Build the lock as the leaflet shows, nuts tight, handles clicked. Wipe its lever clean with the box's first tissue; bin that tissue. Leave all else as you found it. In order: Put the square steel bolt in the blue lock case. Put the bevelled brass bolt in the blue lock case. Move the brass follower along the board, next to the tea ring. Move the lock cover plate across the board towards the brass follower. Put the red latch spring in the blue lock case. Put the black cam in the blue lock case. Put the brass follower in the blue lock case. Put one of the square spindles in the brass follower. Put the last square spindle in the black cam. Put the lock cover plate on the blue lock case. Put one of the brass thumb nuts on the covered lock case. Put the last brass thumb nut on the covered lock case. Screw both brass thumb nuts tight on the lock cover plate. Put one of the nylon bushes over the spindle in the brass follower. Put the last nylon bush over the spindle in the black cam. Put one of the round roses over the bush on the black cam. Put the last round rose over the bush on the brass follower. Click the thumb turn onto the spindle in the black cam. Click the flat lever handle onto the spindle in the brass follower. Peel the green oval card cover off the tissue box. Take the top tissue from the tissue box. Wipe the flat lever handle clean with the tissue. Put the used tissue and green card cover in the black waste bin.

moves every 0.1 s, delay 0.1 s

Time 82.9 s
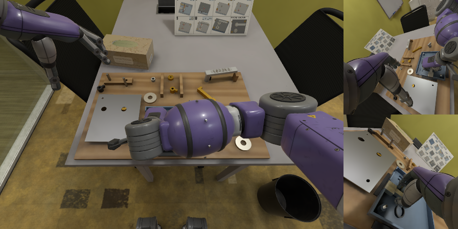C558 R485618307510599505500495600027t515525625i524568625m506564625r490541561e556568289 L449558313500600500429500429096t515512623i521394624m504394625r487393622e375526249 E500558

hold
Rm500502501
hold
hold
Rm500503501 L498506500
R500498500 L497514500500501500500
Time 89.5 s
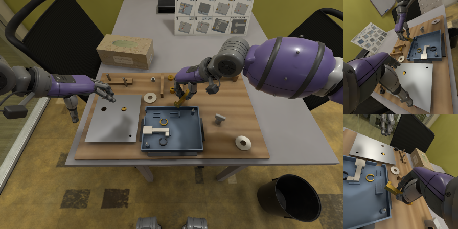C558 R508607335501600500412501548007t515537624i524558625m506558626r490542556e591547285 L440594313500600500424500435096t515512623i521394624m504394625r487393622e374532242 E500558

R479499492500454500500
R479500491500454501500
R479499491500453501500
R479499491500453500500
R480499491500454500500e445495517
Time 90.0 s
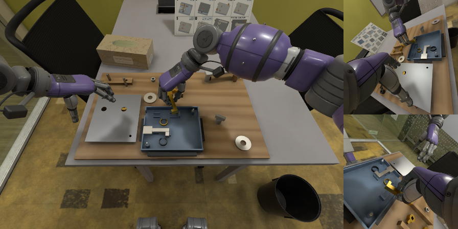C558 R497607330500600500407500463007t515537624i524558625m506558626r490542556e572550294 L440594313500600500424500435096t515512623i521394624m504394625r487393622e374532242 E500558

R479499491500453500500e441491513
R480500492501455500500e439492508
R481500492501456500500e439492503
R483503492501461499500e445493498
R487507494501471499500e456497494
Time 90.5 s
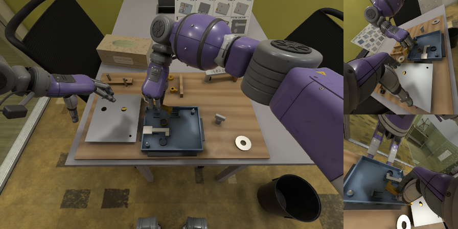C558 R486607325499600499469499405007t515537624i524558625m506558626r490542556e540546299 L440594313500600500424500435096t515512623i521394624m504394625r487393622e374532242 E500558

R493510497500482500500
R498513499500492500500
R500509500
hold
R500500500
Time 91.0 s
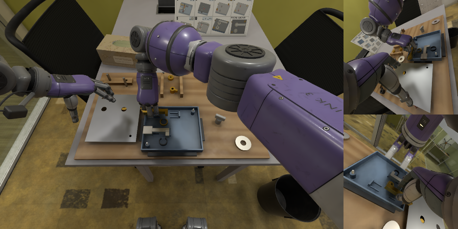C558 R482612323499600499499499400007t515537624i524558625m506558626r490542556e526547297 L440594313500600500424500435096t515512623i521394624m504394625r487393622e374532242 E500558

hold
hold
hold
Rt501519493i498490497m499489495r500501499
hold
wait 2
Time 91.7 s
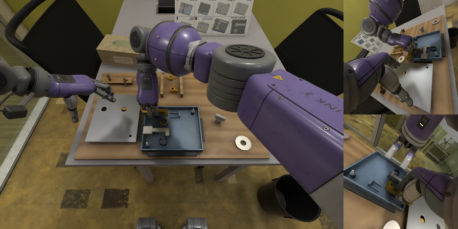C558 R482612323499600500498500400007t515536624i524558625m506558626r490543556e526547297 L440594313500600500424500435096t515512623i521394624m504394625r487393622e374532242 E500558

R500500501499499501500
R501500501498498502500
R500501501497498502500
R500501502497498501500
R500502501
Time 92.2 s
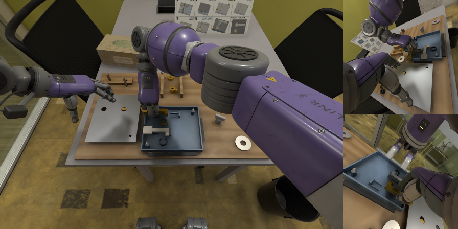C558 R482612324497600496501496400007t515536624i524558625m506558626r490543555e523547296 L440594313500600500424500435096t515512623i521394624m504394625r487393622e374532242 E500558

R500504500
hold
hold
hold
R500503500
R500506500
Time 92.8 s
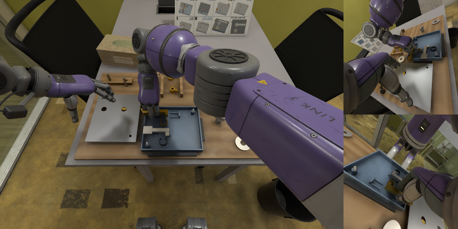C558 R482613324497600495502495400007t515536624i524558625m506558626r490543555e519548295 L440594313500600500424500435096t515512623i521394624m504394625r487393622e374532242 E500558

R500507500
R500506500
hold
hold
hold
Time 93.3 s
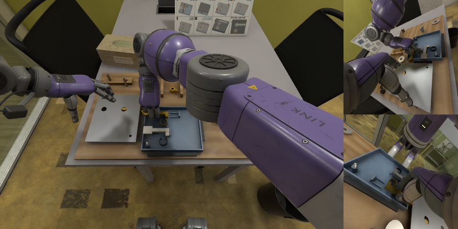C558 R482617324497600495502495400007t515536624i524558625m506558626r490543555e516549293 L440594313500600500424500435096t515512623i521394624m504394625r487393622e374532242 E500558

R500502500
R500504500t501514495i499493497m500492496
Rt500505499i500498499m500497499
R500502500t500499500i500501500m500501500
Ri500502500m500502500
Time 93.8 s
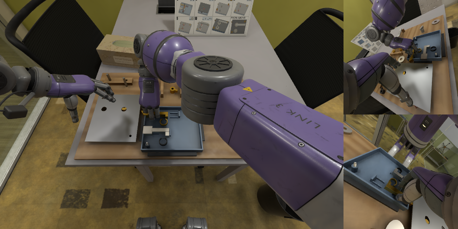C558 R482617324497600495502495400008t515535625i524558625m506558625r490543555e513549292 L440594313500600500424500435096t515512623i521394624m504394625r487393622e374532242 E500558

Rt500499499i500502500m500503500
Rt500499500i500503500m500503501
Rt500495500i500505500m500507501r500499502
Rt500493500m500508501r500499505
Rt500493500r500499505
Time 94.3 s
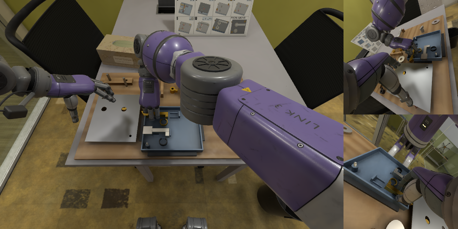C558 R482617324497600495502495400013t515534624i524562625m506561625r490543556e513549291 L440594313500600500424500435096t515512623i521394624m504394625r487393622e374532242 E500558

Rt500492500m500501500r500499505
R500500501t500492501m500499500r500499505
R500495501t499491502m500498500r500499504e512499506
R501488502500502500500t499490502r500499503e524497513
R503485504500508500500t499491502e530495513
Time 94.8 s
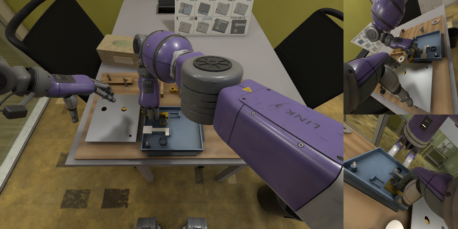C558 R482617324497600496502496400019t516531623i524565625m506566625r490541564e515549292 L440594313500600500424500435096t515512623i521394624m504394625r487393622e374532242 E500558

R504485507500516500500t499489501i500503500m500503500e532496512
R506490511500527499500t500485500i500509500m500509500
R508496513500536499500t500494500m500509500
R509498515500542499500t501500500
R509498516500545499500t500504500i500502500e554505502
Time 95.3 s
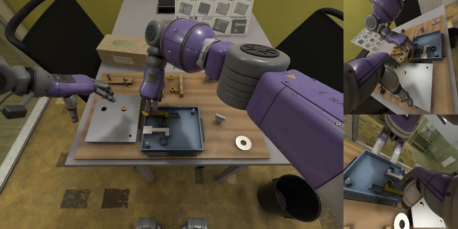C558 R485611328498600497463497407042t515515625i524572625m506572625r490540566e535548298 L440594313500600500424500435096t515512623i521394624m504394625r487393622e374532242 E500558

R510498518501546498500
R510498518501547499500
R509498517500546500500
R510498517500546499500e542496492
R509498517500547499500e536490493
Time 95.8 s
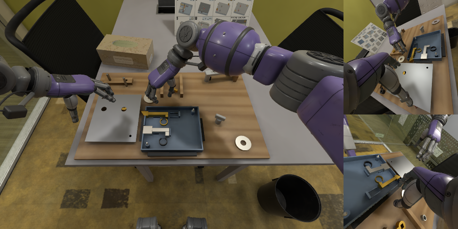C558 R490610338500600499405499468040t515519625i524574625m506574625r490540566e561551297 L440594313500600500424500435096t515512623i521394624m504394625r487393622e374532242 E500558

R509498517500546500500
R509498516501544501500
R508499515500543500500e514502494
R508499515500543500500e506515493
R509499517500545500500e499516495
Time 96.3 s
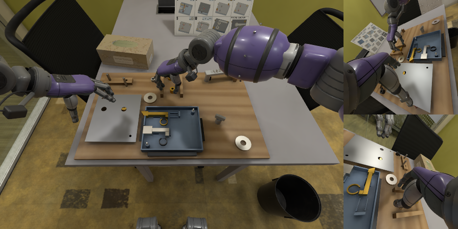C558 R495609347500600500414501550040t515519625i524574625m506574625r490540566e575547294 L440594313500600500424500435096t515512623i521394624m504394625r487393622e374532242 E500558

R509498516501541500500e494510499
R507500513501534500500
R504505508500523500500
R503509505500513500500
R501508502500505499500
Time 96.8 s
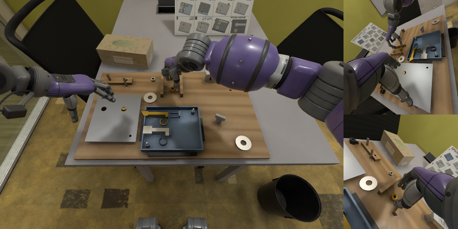C558 R499609354499600500463500593040t515519625i524574625m506574625r490540566e573553293 L440594313500600500424500435096t515512623i521394624m504394625r487393622e374532242 E500558

hold
hold
R501500500500500500500
hold
hold
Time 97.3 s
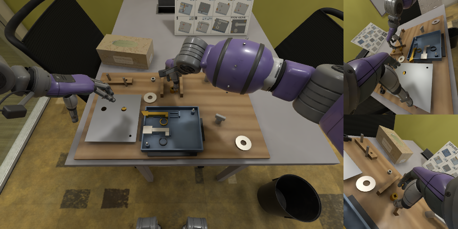C558 R499611355500600500468500595040t515519625i524574625m506574625r490540566e572554293 L440594313500600500424500435096t515512623i521394624m504394625r487393622e374532242 E500558

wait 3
R499504500
R499508499500499500500
R499512499
R500515500t500504500i500498500m500497500
R499514499t500506500i500495500m500495500
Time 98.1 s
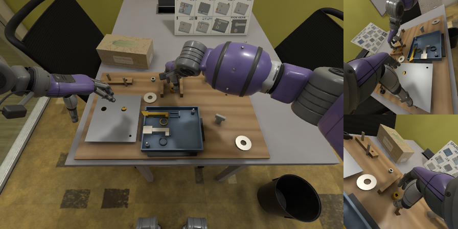C558 R499614354500600500467500594040t515519625i524574625m506574625r490540566e571556292 L440594313500600500424500435096t515512623i521394624m504394625r487393622e374532242 E500558

R500510500t500506500m500495500
Rt500505500i500495500m500495500
Rt500505500i500495500m500495500
R499500499t500505500i500495500m500495500
Rt500505500i500495500m500495500
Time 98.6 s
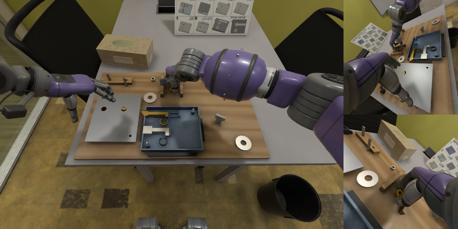C558 R499618354500600500467500594025t515527625i524567625m506567625r490540566e570558291 L440594313500600500424500435096t515512623i521394624m504394625r487393622e374532242 E500558

Rt500505500i500495500m500495500
Rt500505500i500495500m500495500
Rt500504499i500498500m500498499
Rt501512496i499496498m500496497r500500498
Rt502519493i498493497m500492496r500500497
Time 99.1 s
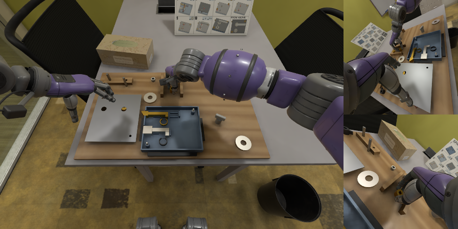C558 R498618354500600500467500594017t515531625i524562626m506562626r490540566e570558291 L440594313500600500424500435096t515512623i521394624m504394625r487393622e374532242 E500558

Rt502521493i498491497m499491496r500500497
R500499500i498489497m499490496r500500497
R500494500r500500497
R501487500500499500500r500500497
R505481498500495500500r500501497e511486502
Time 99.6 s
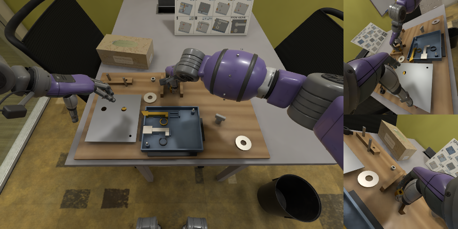C558 R498617354500600500467500594014t515533624i524562626m506562625r490540561e570558291 L440594313500600500424500435096t515512623i521394624m504394625r487393622e374532242 E500558

R512478496500489500500
R523485491499478500500r500501498
R531495486499469500500
R535499485499466500500r500501498e535481486
R536499486500466500500e529483487
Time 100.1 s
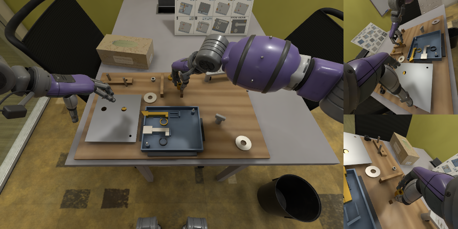C558 R508610350501600500439501579014t515533624i524562626m506561625r490542557e583550289 L440594313500600500424500435096t515512623i521394624m504394625r487393622e374532242 E500558

R535500486500466501500
R536501485499465501500
R534502486499466501500
R527507488500472500500
R519514491500481500500
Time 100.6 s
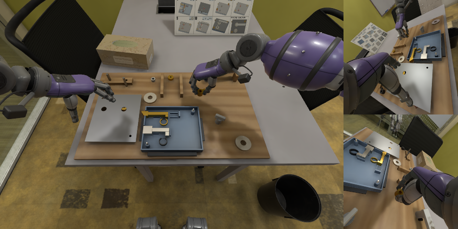C558 R527610342500600500404500526014t515533624i524562626m506561625r490542556e595547282 L440594313500600500424500435096t515512623i521394624m504394625r487393622e374532242 E500558

R510517496499491500500
R503517499
R500513500
R499509500
hold
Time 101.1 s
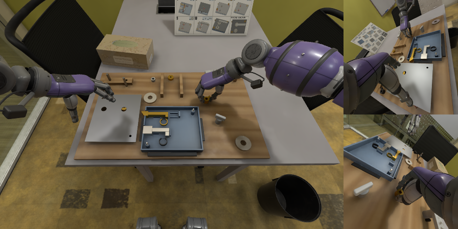C558 R532617340500600500400500509014t515533624i524562626m506561625r490542556e594551281 L440594313500600500424500435096t515512623i521394624m504394625r487393622e374532242 E500558

R500501500
hold
hold
Rt501513496i499493498m500494498
Rt500503499i500498499m500499499
Rt500499500i500501500m500501500
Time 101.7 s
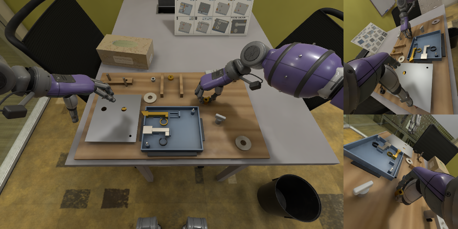C558 R532618340500600500400500509014t515533624i524562626m506562625r490542556e593552281 L440594313500600500424500435096t515512623i521394624m504394625r487393622e374532242 E500558

Rt500499500i500502500m500501500
Rt500499500i500502500m500502500
Rt500498500i500503500m500502500
Rt500493500i500506500m500507500r500499502
Rt501491500i500507500m500509500r500499505
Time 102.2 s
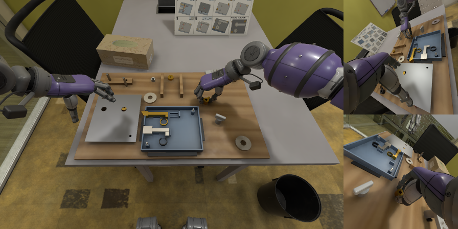C558 R532618340500600500400500509020t514530625i524565626m506564625r490542556e593552281 L440594313500600500424500435096t515512623i521394624m504394625r487393622e374532242 E500558

Rm500506500r500499505
Rr500499506
Rr500499505
hold
R500499500r500500502
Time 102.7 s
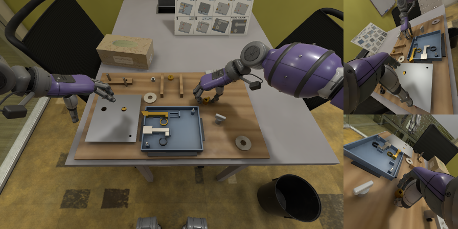C558 R532618340500600500400500509036t515522625i524572626m506572625r490540564e593552281 L440594313500600500424500435096t515512623i521394624m504394625r487393622e374532242 E500558

R500494500
R500487500e503491501
R500479500e505487501
R500473500m501500500e506487501
R500471500500499500500e506487500
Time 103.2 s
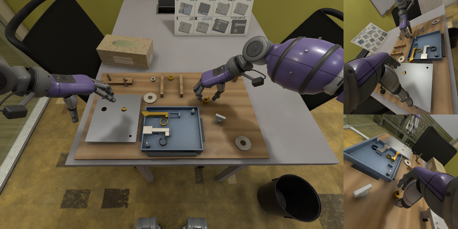C558 R532613340500600500400500509036t515521625i524572626m506572625r490540566e595549281 L440594313500600500424500435096t515512623i521394624m504394625r487393622e374532242 E500558

R500473500
R500480500
R500487500
R500495500
hold
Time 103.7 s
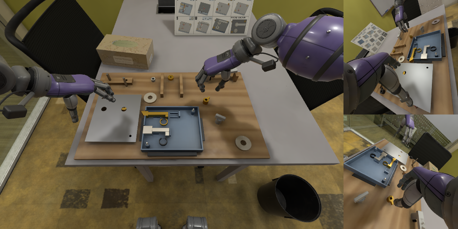C558 R532601340500600500400500508036t515521625i524572626m507572625r490540566e597543281 L440594313500600500424500435096t515512623i521394624m504394625r487393622e374532242 E500558

hold
B500500502
R500500500 B503500513
B508500531
B513500547
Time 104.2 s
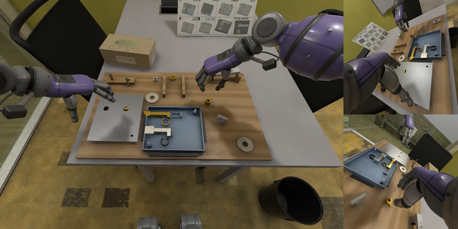C558 R532600340500600500400500508036t515521625i524572626m507572625r490540566e598543280 L440594313500600500424500435096t515512623i521394624m504394625r487393622e374532244 E500558

B516500556
B515500555
B513500549
B509500535
B504500517
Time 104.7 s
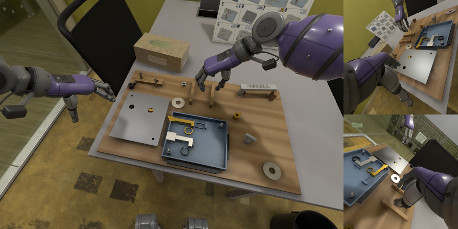C558 R532600340500600500400500508036t515521625i524572626m507572625r490540566e598543279 L440594313500600500424500435096t515512623i521394624m504394625r487393622e374532243 E500558

hold
hold
hold
hold
hold
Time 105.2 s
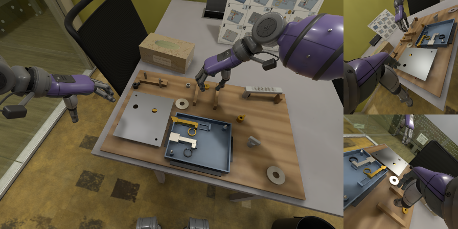C558 R532600340500600500400500508036t515521625i524572626m507572625r490540566e597543281 L440594313500600500424500435096t515512623i521394624m504394625r487393622e374532242 E500558

hold
Li501500500m501500500r500516501
Li502500500r500544493
Li502500500m502500500r502561465
Lr503546448
hold
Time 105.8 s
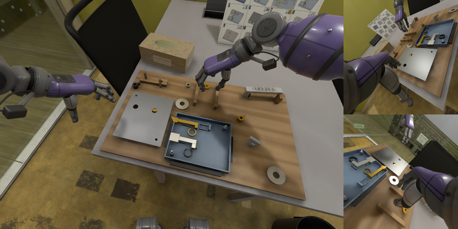C558 R532600340500600500400500508036t515521625i524572626m507572625r490540566e597543281 L440594313500600500424500435096t515512623i523395624m505394625r488441611e374532242 E500558

hold
Lr500501494
Rt500499500i500501500m500501500 Lt500499500i500505501m500502500r500499495
R496500497t500495500i500505500m500505500 L503501503500502500500t500493501i500510501m500507500
R491501493 L508502506500504500500t500489501i501514501m500512500
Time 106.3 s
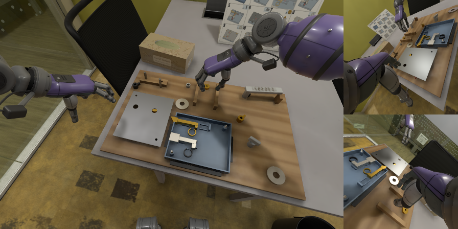C558 R532600340500600500400500508036t515521625i524572626m507572625r490540566e597543281 L440594313500600500424500435096t515512623i523396625m506394625r490461568e374532242 E500558

R483503487 L516503513500508500500t500485501i501512500m500512500
R474505480 L524505520501513500500t500488500i500511500m500512500
R466506474501500501500 L531507526501516500500t500488500i500511500m500512500
R461506470 L536508530501519501500t500487500i500510500m500512500
R460506469e492503506 L537508531501520501500t500494500i500505500m500506500
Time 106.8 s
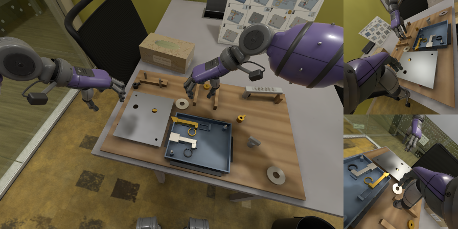C558 R520602331500600501400500508046t515517625i524577626m507577625r490540566e597544281 L450596322500600501413501451064t515493624i524416626m506413625r490460566e380539257 E500558

R458506468501500501500e490502508 L538509532501520500500t500496500i500503500m500505500
R458507468e486505509 L538509532501520500500t500499500m500501500
R459507469e483508510 L537508531501520501500t501487499i499508499m500507499r500500499
R459507468500500501500e480510511 L537508531501520501500t500498500i500500499m500502500r500500501
R460506469 L534510529501518500500i500498500r500500501
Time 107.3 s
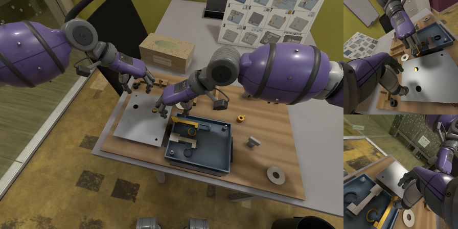C558 R497606314499600502400499508046t515517625i524577626m507577625r490540566e590547285 L471601339500600502401500488045t515483624i524425625m506422625r490460565e401547282 E500558

R459506469501500501500 L525514521502513500500
R459506469 L515520512502508500500
R463506472501500501500 L505520506
R467507474 L502516503
R478509483500500501500 L500509500500500500500
